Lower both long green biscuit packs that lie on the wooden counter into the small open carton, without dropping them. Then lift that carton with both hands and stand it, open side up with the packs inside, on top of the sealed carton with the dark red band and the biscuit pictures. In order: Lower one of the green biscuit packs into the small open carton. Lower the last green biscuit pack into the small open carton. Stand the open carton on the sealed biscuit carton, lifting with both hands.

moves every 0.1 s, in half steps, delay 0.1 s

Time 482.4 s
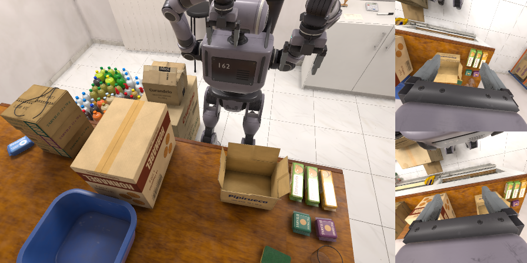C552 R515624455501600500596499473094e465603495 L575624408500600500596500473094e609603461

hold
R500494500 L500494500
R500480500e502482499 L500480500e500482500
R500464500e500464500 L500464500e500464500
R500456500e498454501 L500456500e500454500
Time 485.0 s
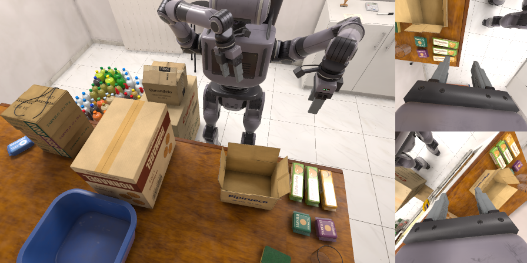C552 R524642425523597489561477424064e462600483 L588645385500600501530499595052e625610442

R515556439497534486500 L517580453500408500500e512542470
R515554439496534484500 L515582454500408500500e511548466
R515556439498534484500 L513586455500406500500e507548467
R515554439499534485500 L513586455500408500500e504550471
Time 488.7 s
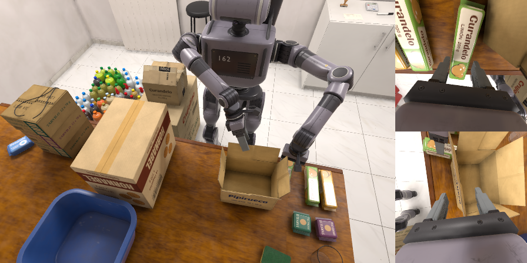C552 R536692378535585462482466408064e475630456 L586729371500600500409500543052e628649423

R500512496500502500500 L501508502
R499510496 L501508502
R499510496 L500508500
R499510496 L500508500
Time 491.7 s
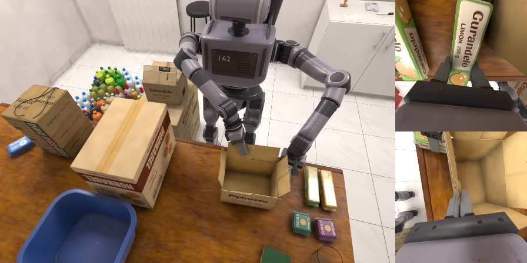C552 R535703375535585461481466408006e475639453 L586737371500600500410500544048e627653422

R497498510 L503484501
R495494526 L507460502
R488492543 L510428503
R487494556 L515404507
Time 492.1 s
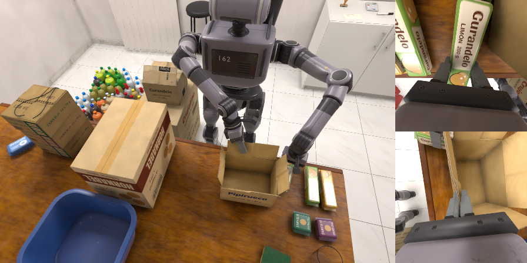C552 R534703378535585461481466408006e473636454 L587732371500600500410500544048e629652423

R485498557500500500500 L520392507
R489498549 L522390509
R492502535 L519392510e520456525
R496506523 L514392510e512456521
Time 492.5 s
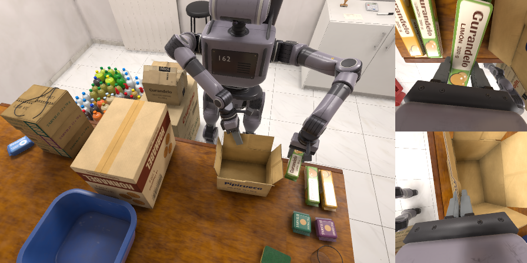C552 R531703389535585461481466408006e468627458 L591710373500600500410500544048e635643428

R497506514 L502394506e499460515
L489396500e485462506
L480410497e477466500
L480432497
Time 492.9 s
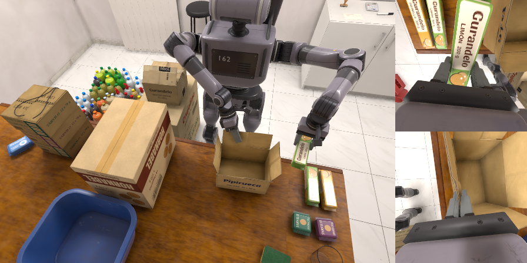C552 R531704392535585461481466408006e467625460 L592690374500600500410500544048e635635431

L486458497
L495482498
hold
hold
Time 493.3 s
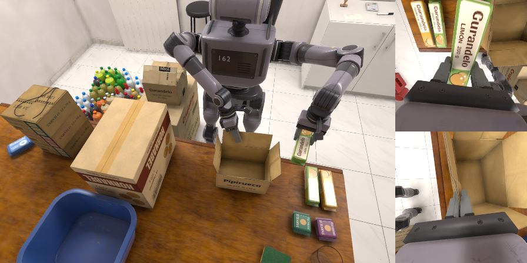C552 R531704392535585462481466408006e467625460 L589680373500600500410500544048e631631431

R500500500498500501540
R500500500498500501540
R500500500500500500540
R500500500500500500540
R500500500500500500540
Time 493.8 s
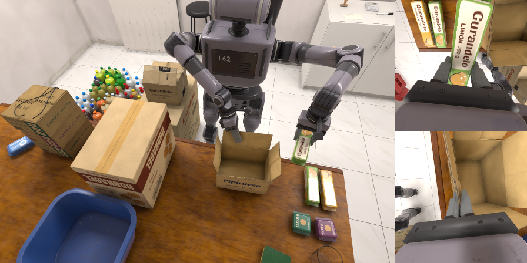C552 R531704392535585461481466408006e467625460 L589680373500600500410500544048e631631431

R500500500500500500525
hold
hold
R497494503
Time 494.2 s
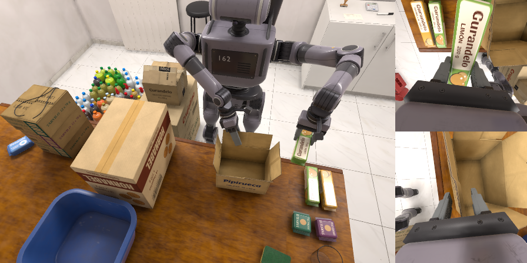C552 R531704392535585461481466408046e467625460 L589680373500600500410500544048e631631431

R492476512
R482454522 L496498500498504501500
R473432531 L478498498497518499500
R461428538502502499500 L456500495495532498500
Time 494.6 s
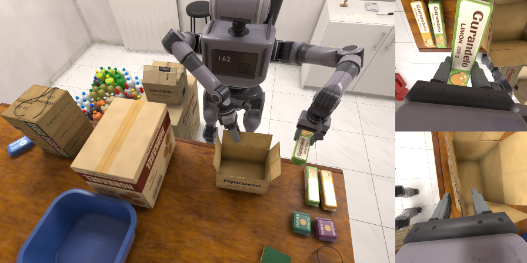C552 R529699394535585461481466408048e464621462 L589680373500600500410500545048e631631431

R442450543509516495500 L431500492492550497500
R424482548515532490500e453464552 L415500489492564497500
R415512547520544486500e458472548 L405500487492570497500
R415534541524548485500e462486536 L400502484490574497500
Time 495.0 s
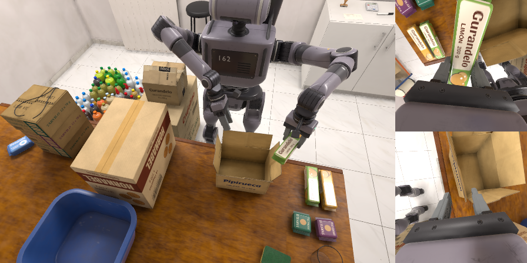C552 R517688403534586462469472409048e454612472 L576680371502600496431504572048e623631427

R429562522522544485500e473508508 L398502485490576497500
R446584503519540488500e478532481 L398502485490576497500
R462596489518534491500e477556462 L403502485490572497500
R474592482514528492500e479566456 L412500488491564499500
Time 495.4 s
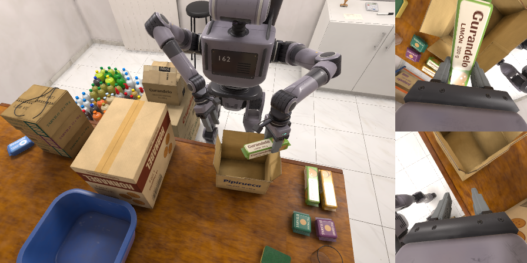C552 R502700408531588465439490421048e447613475 L554681368500599489479511597048e607632422

R485574484509522495500e485558465 L435500492493548498500
R491550488505516496500e490542478 L457498495496534500500
R495526493 L480500497497518499500
L493498498
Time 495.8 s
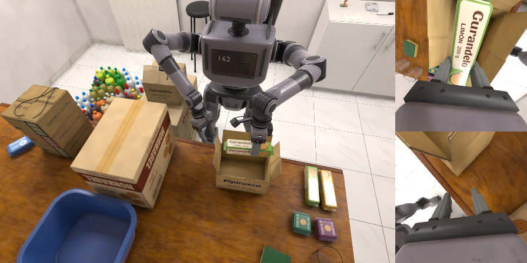C552 R498716404529590468427500432048e444625467 L540681365497599485516515597048e595634421

R500500500500500500500
hold
hold
L500502500
L500524496
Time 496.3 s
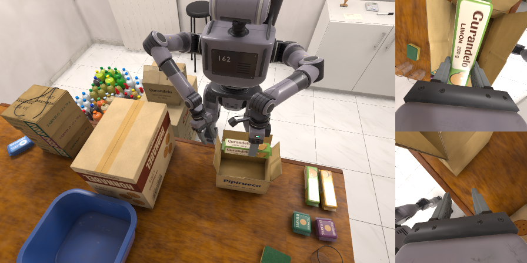C552 R498717404530590468426500433048e444626467 L539681365497599484519516597048e594634421

L498550490
L499578485
L497594482
L499604481501500502500
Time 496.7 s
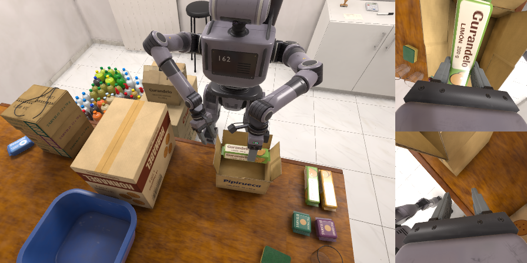C552 R498717404530590468426500433048e444626467 L538691363497599485519516597048e594639419

L497602482
L497596486
L498590488
L499584492e484536497
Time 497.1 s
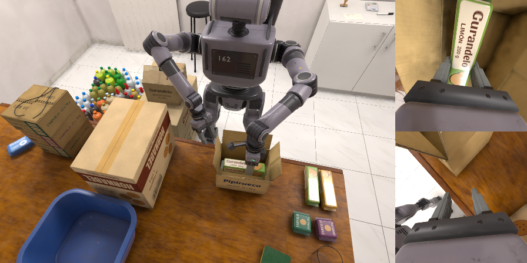C552 R498717404529590468426500433048e444626467 L538710360497599485519515597048e592650417

L498576494e487536500
L499558496e489532500
L499544498
L500532500
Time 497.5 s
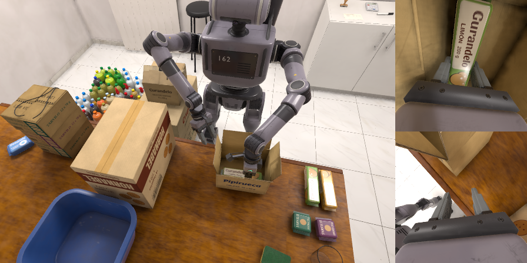C552 R498717404529590468426500433048e444626467 L538729358497599485519515597048e588658416

L499528503
L500516500
hold
hold
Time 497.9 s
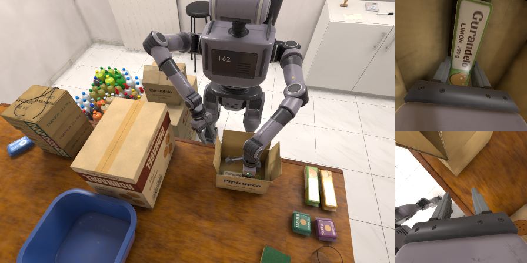C552 R498717404530590468426500433048e444626467 L538735358497599485519515597048e587662416

R500500500
L500500500
hold
hold
hold
L500498500
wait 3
L500498500500500500510
L500500500500500500505
hold
hold
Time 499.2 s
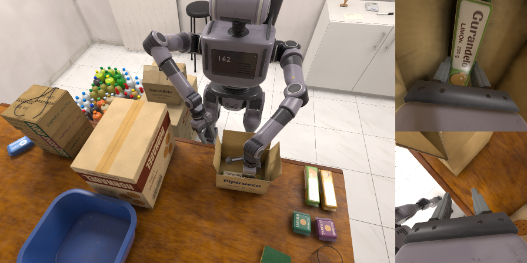C552 R498717404530590468426500433048e444626467 L538735358497599485519515597048e587662416

hold
hold
hold
L500486500
L500466500
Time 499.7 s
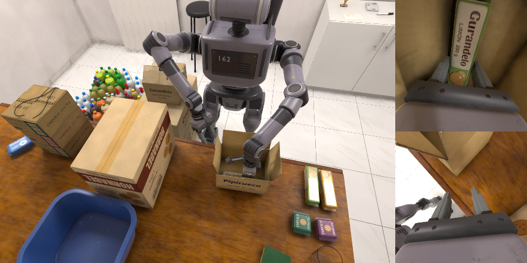C552 R498717404530590468426500433048e444626467 L538735358497599485519515597053e587662416

L500440506
L503424514504498499500
L505408519506498498500
L505402524508500499500
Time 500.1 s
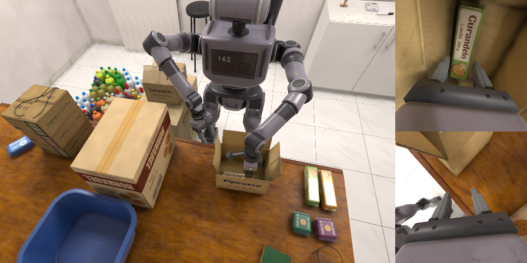C552 R498717404530590468426500433048e444626467 L538723359497599486518515597053e590655416

L505396526508500499500
L505396526507500497500
L511398524507496497500
L522406519508490499500
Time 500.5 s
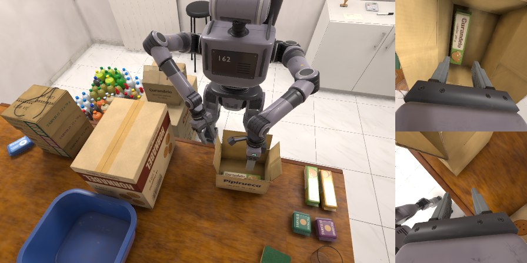C552 R498717404530590468426500433048e444626467 L539705364498599490518510598053e593644418

L546428508506474500500
L576460493504452500500
L595486481504436500500e560484507
L604498476504430500500
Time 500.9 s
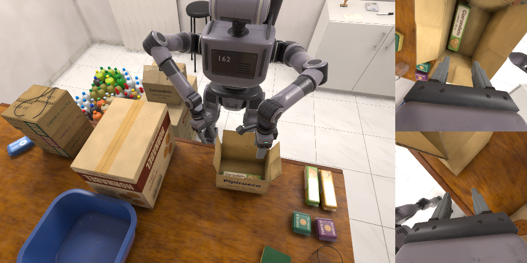C552 R498717404530590468426500433048e444626467 L549686366499600494499506600053e600637420

L604498476503428501500
L606500475503428501500
L604502476503430501500
L603504474503430501500
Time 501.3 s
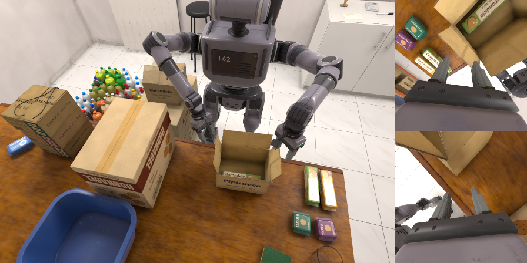C552 R498717404530590468426500433048e444626467 L568686362500600496454503589053e613636422

L600516475503434501500
L593536476503440501500
L581560476502452499500
L564578478502466499500
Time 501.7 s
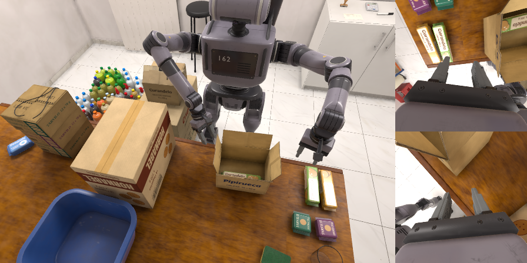C552 R498717404530590468426500433048e444626467 L590689358500600499417501556053e622639423

L551590483502476499500
L547596482500478500500
L539594485500482500500
L532590488500486500500e495538493
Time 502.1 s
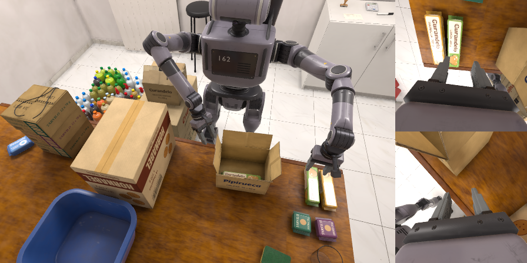C552 R498717404530590468426500433048e444626467 L603706354500600500406500534053e625648422

L521578492500492500500
L507564495
L499546498
L500528500
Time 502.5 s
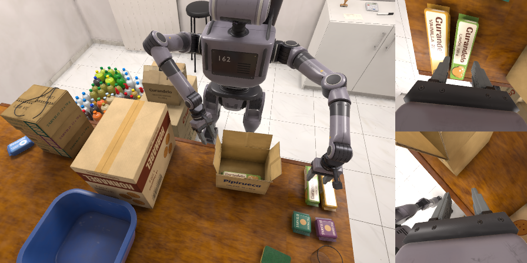C552 R498717404529590468426500433048e444626467 L609723352500600501403500525053e623656420

L500512500
hold
L500500500
hold
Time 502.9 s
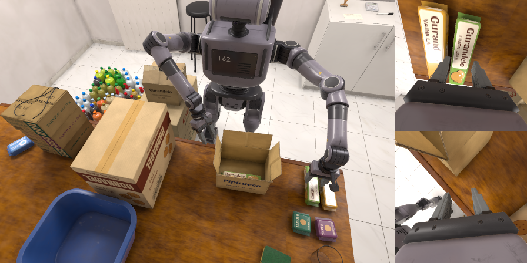C552 R498717404530590468426500433048e444626467 L609729352500600500403500525053e623658420

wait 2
L498502501
L498506501
L498512501
L500512500
L500512500
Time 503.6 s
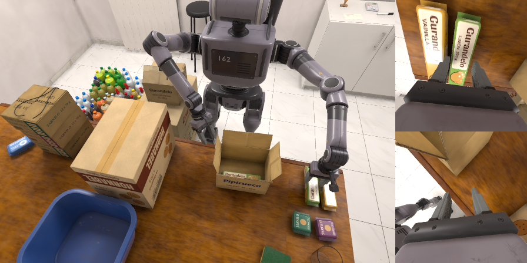C552 R498717404530590468426500433048e444626467 L609730352500600500403500525053e623658420

L500512500
L500512500
L500512500
L498512501
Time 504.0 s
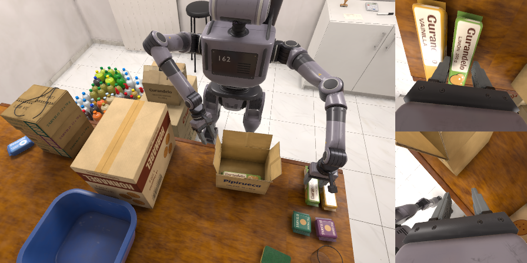C552 R498717404530590468426500433048e444626467 L609733352500600500403500525053e622660420

L498512501
L499510498
L500512500
L500512500
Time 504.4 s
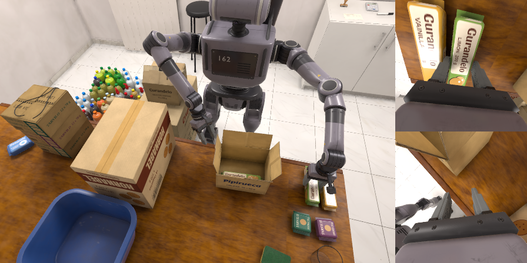C552 R498717404529590468426500433048e444626467 L609735352500600500403500525053e622661420

hold
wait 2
L500500500500500500486
hold
hold
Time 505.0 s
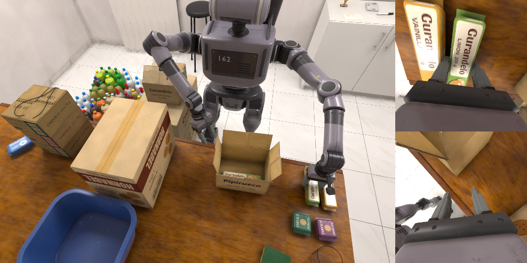C552 R498717404530590468426500433048e444626467 L609737352500600500403500525053e621662420

hold
hold
hold
L500486500
L500462500
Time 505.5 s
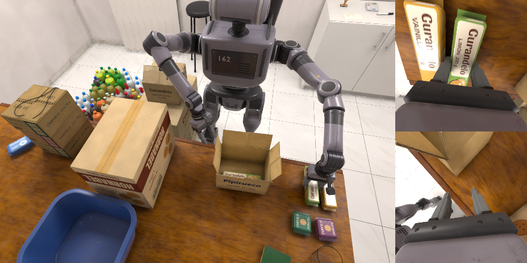C552 R498717404530590468426500433048e444626467 L609737352500600500403500525048e621662420

L498432501
L493410503498498501500
L487398505500494500500
L482396509500490500500
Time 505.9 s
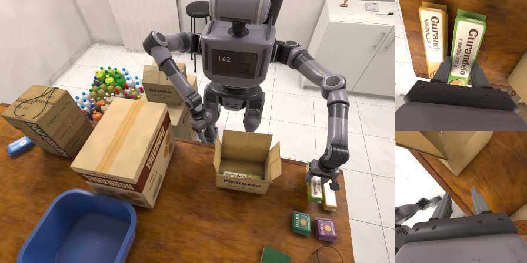C552 R498717404529590468426500433048e444626467 L608727352500600500403500525048e624655421

L475396512500488500500
L473398514500486500500
L471398515500486500500
L471400513500486500500
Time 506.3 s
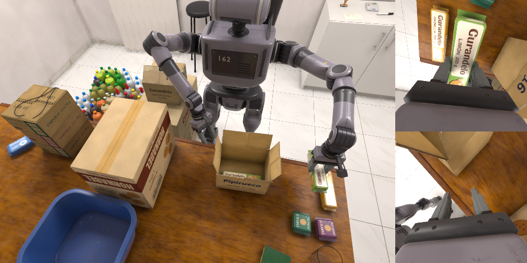C552 R498717404530590468426500433048e444626467 L603702354500600499401500516048e625645423

L463408514501480502500e477452507
L449422517501472502500
L431444522501458502500
L414470526499446503500
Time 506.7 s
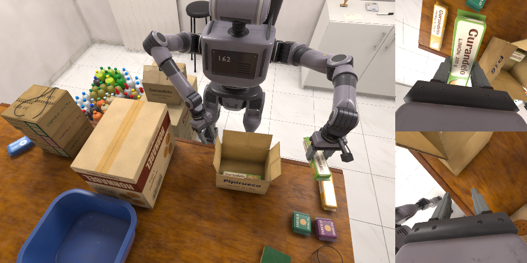C552 R498717404529590468426500433048e444626467 L595683357499600499400499501048e621635424

L404490528499436503500
L399500527499434503500
L397502528499432503500
L397504528499432503500
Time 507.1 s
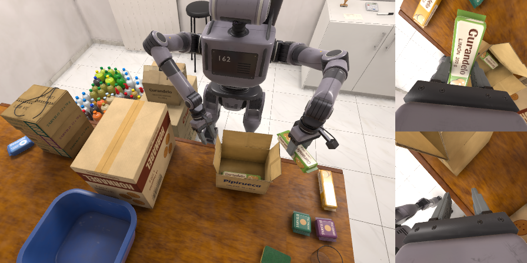C552 R498717404529590468426500433048e444626467 L576680362498600497409497458048e615631424

L397502528499430503500
L397502528499430503500
L401502527499434503500
L405502525500436504500e430488507
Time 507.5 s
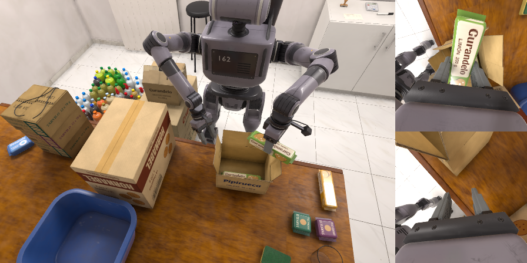C552 R498717404529590468426500433048e444626467 L556680367499600495436495423048e603628423

L419502524499446503500
L440500516499458503500
L463500510499474503500
L484500504
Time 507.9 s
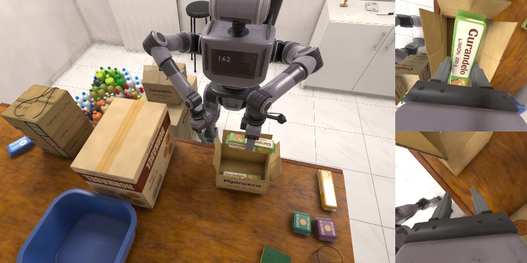C552 R498717404530590468426500433048e444626467 L536681372499600493476493403048e589626425

L498500501500498500500
hold
hold
L501524504504500499500
L502552506507500497500
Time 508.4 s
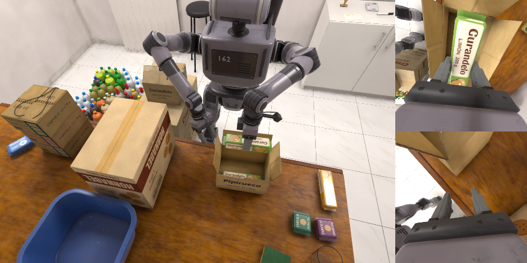C552 R498717404529590468426500433048e444626467 L534681372499600493481493402048e588627425

L503580507510500498500
L502594510512500498500
L502602512514500497500
L502600510512500498500
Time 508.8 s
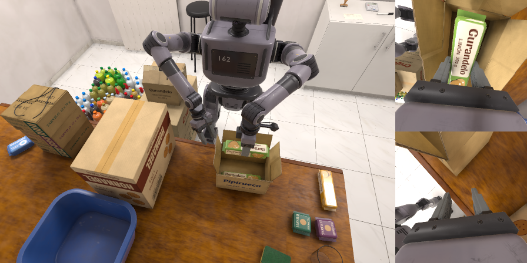C552 R498717404530590468426500433048e444626467 L535694373500600499481499402048e587634422

L502596506
L501590504504500499500
L499584503
L498576501e498548494
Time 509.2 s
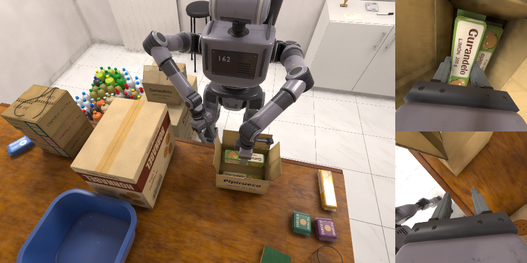C552 R498717404529590468426500433048e444626467 L535718375502600507481507402048e586645418

L500558500e502542495
L502540499e499528496
L500532500
L498528501
